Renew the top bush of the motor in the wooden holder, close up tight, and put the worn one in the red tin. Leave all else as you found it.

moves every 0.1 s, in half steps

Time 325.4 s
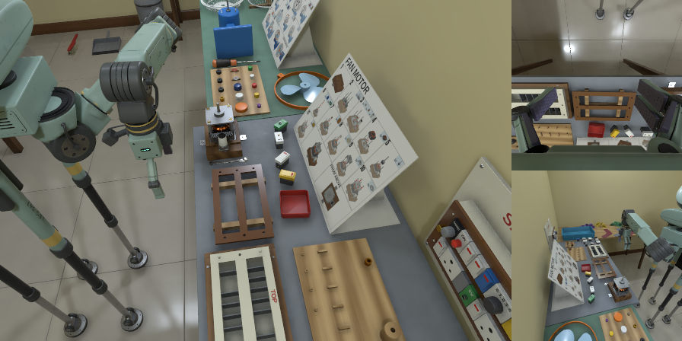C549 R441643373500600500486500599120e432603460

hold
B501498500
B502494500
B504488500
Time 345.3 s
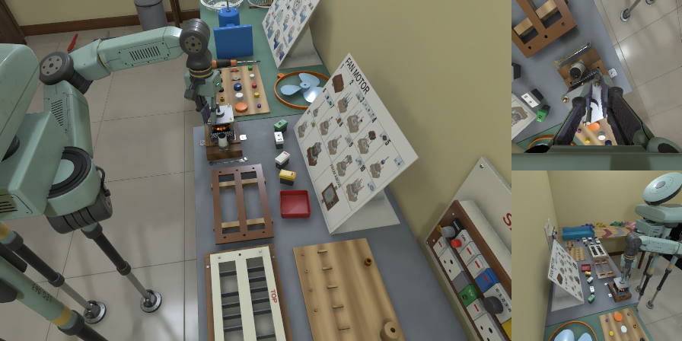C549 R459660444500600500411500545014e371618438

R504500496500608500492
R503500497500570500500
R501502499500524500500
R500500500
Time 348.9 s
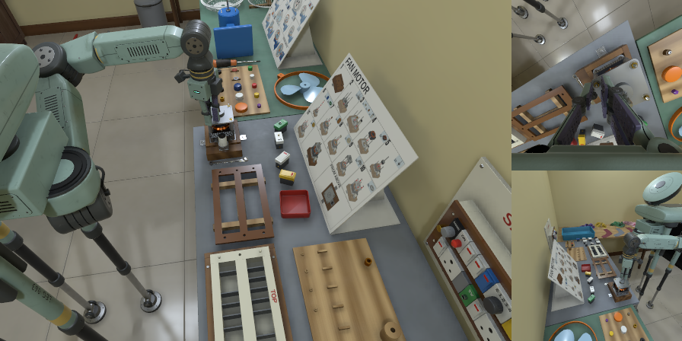C549 R460660442500600500536500593014e370610434

R500500497500548500500
R497500494500592500500
R496500496500612500500
R494500497500618500500
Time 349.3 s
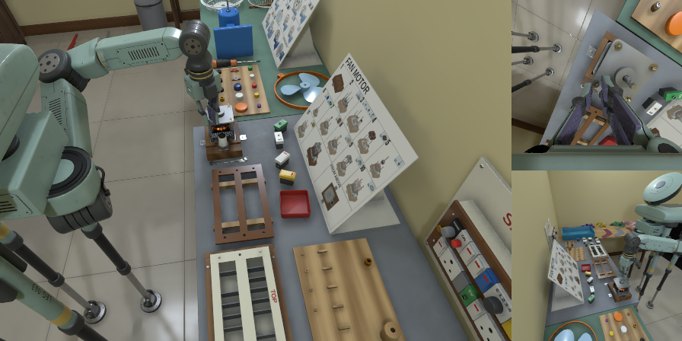C549 R459659441500600500587500550014e370616437

R494500497500614500500e496516504
R494500500500614500500e493494495
R493500501500616500500e494496497
R494500503500616500500e494498497
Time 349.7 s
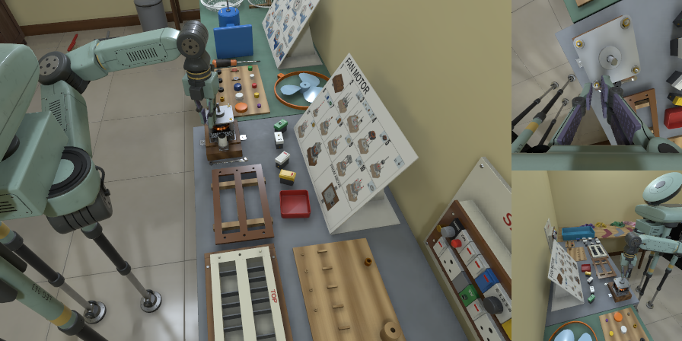C549 R458659441500600500594500466014e370618437

R494500503500618500500e496502498
R496500504500616500500e496500498
R497500506500614500500e499504501
R497500506500614500500e497500500
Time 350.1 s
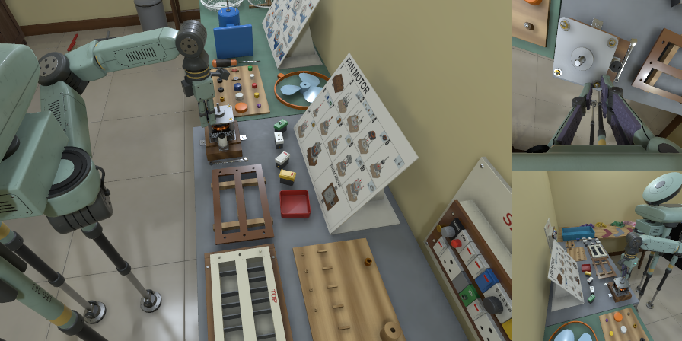C549 R457659442500600500534500406014e369618437

R500500506500616500500e499504501
R500500506500618500500e500500500
R503500506500618500500e501502501
R503500506500616500500e501496499
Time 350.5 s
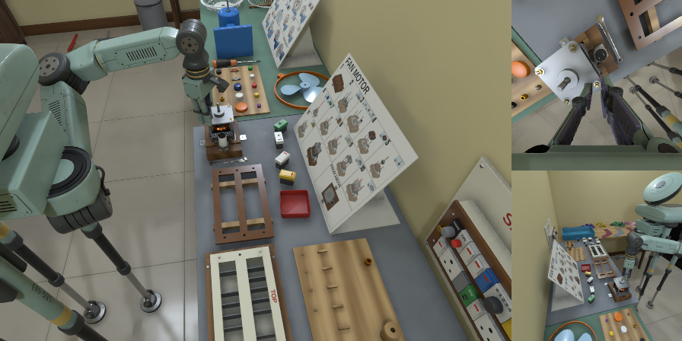C549 R457659443500600500450500413014e369618437

R504500504500616500500e503498500
R504500504500618500500e503498500
R506500503500616500500e506502503
R507500502500618500500e504498502
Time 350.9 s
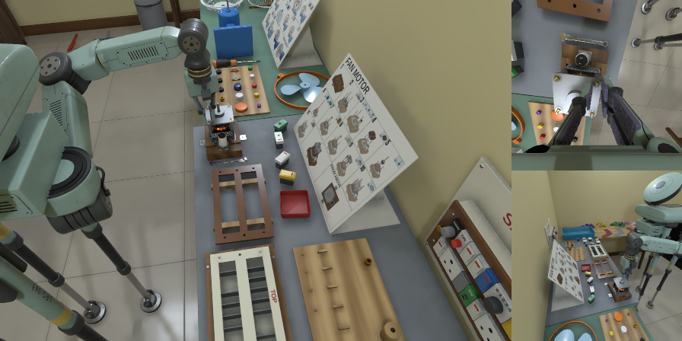C549 R458660444500600500401500483014e370618437

R507500499500616500500e504498502
R506500497500614500500e504508504
R504500499500614500500e504500502
R504500499500608500492
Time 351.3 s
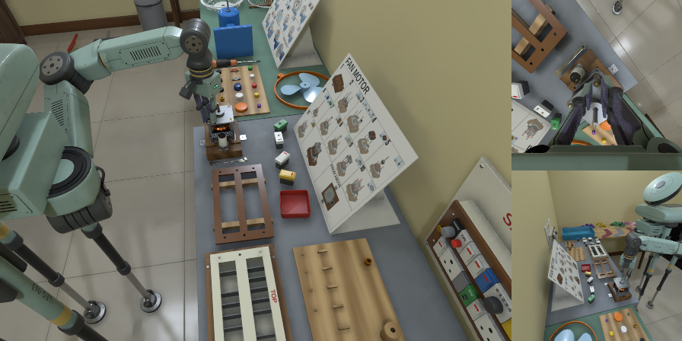C549 R459659444500600500423500564014e371618438

R503500497500566500500
R501502499500526500500
R500500500
hold
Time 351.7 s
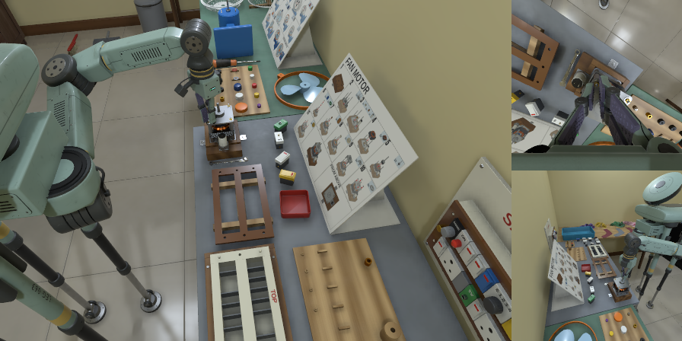C549 R459660443500600500438500578008e372620439

R500500500500498500497
hold
hold
R499500501500454500500e492478491
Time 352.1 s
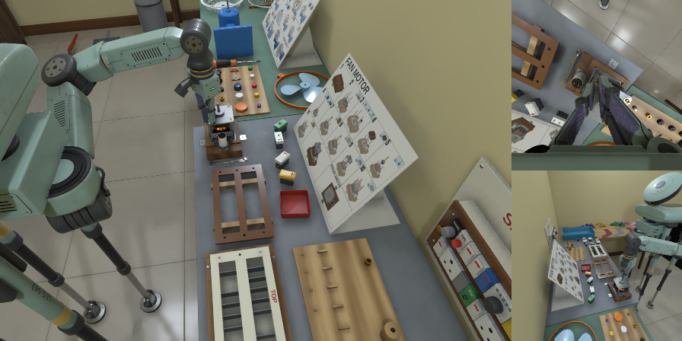C549 R459660443500600500434500575007e372620439

R494500503500406500500
R494500503500390500500
R493500501500388500500
R494500500500390500500e492480488
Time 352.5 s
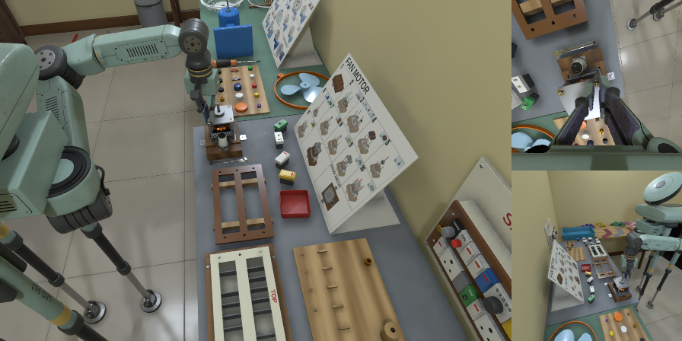C549 R458660444500600500400500502007e369612435

R494500500500388500500e495486491
R494500497500390500500e496500498
R496500496500388500500e494496497
R496500496500390500500e496500498
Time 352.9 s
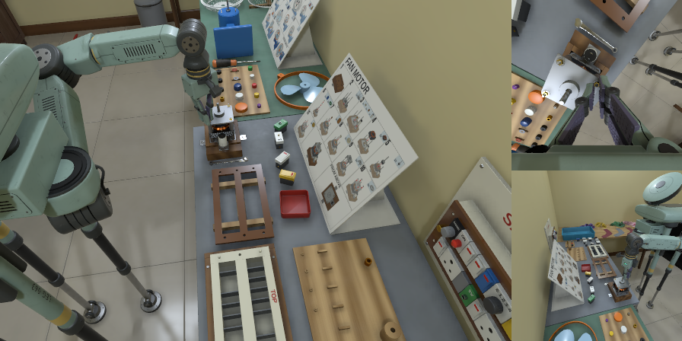C549 R457659443500600500432500427007e368611434

R497500494500388500500e497498497
R500500494500388500500e499506501
R500500494500390500500e499496499
R500500494499388499500e497500500
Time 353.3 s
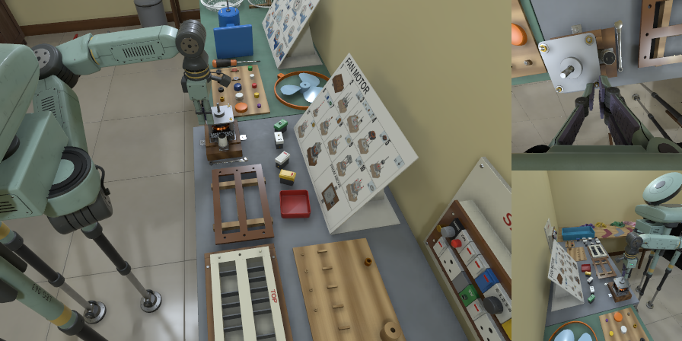C549 R456659442500600500509500400007e367611434

R503500494500388500500e499502501
R504500496500388500500e503504503
R504500496500388500500e503496500
R506500497500390500500e503498500
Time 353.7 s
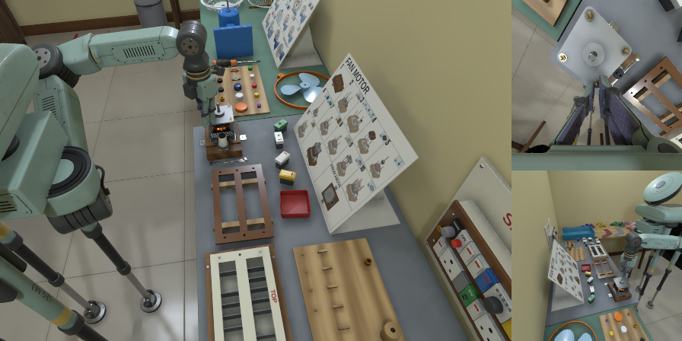C549 R457659441500600500574500433007e368610434

R506500497500388500500e504506504
R506500500500386500500e504502502
R506500500500396500500e505508506
R503498500500436500500e504514507
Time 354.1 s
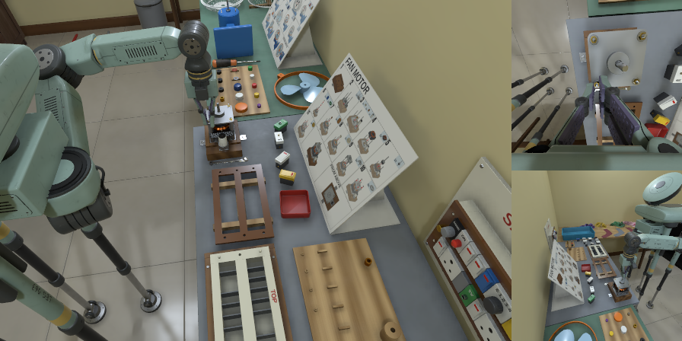C549 R458659441500600500599500514007e369611435

R501496501
R500496500500496500500
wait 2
R500500500
R500498500
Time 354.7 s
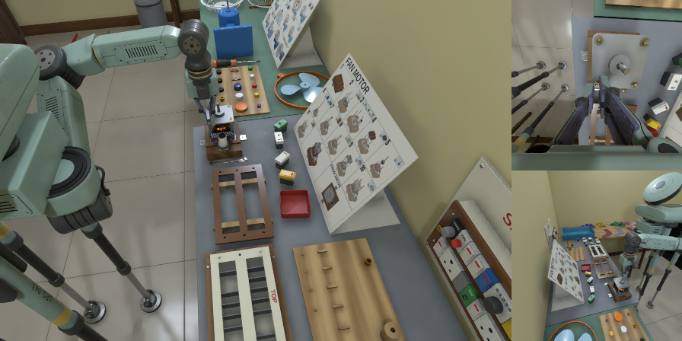C549 R458659441500600500598500518007e369612435

R500488500
R503478500500504500500
R516472499500526500500
R534472499500550500500
